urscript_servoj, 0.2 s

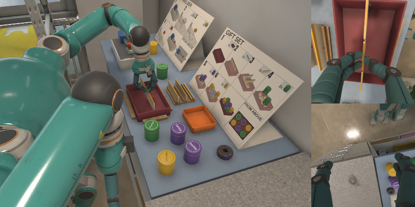R joints 119 108 -56 135 129 -104 -28, 292 -294 1071, 0 0 -100, 0 100 0, 126, tips 0 -75 146, 12 74 147, -12 74 147. L joints 100 80 -61 129 -83 91 -95, 410 208 933, 8 0 -100, -98 -19 -8, 0, tips 0 8 145, 12 -6 146, -12 -7 146. Torso joints 405. Base. Camera 338 -568 1517, 11 75 -65, 99 -14 0
servoj([2.0839, 1.8800, -0.9757, 2.3555, 2.2590, -1.8094, -0.4886]) # right
rq_move(0) # right
set_thumb([0.000, -0.075, 0.146]) # right
set_index([0.012, 0.074, 0.147]) # right
set_middle([-0.012, 0.074, 0.147]) # right
servoj([1.7466, 1.3919, -1.0693, 2.2594, -1.4547, 1.5869, -1.6628]) # left
rq_move(255) # left
set_thumb([0.000, 0.008, 0.145]) # left
set_index([0.012, -0.006, 0.146]) # left
set_middle([-0.012, -0.007, 0.146]) # left
set_torso([0.405])
set_base([0.000, 0.000, 0.0000])

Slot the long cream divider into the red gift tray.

servoj([1.7486, 1.3853, -1.0737, 2.2593, -1.4637, 1.5923, -1.6464]) # left
set_thumb([0.000, -0.012, 0.134]) # left
set_index([0.012, 0.010, 0.138]) # left
set_middle([-0.012, 0.010, 0.138]) # left
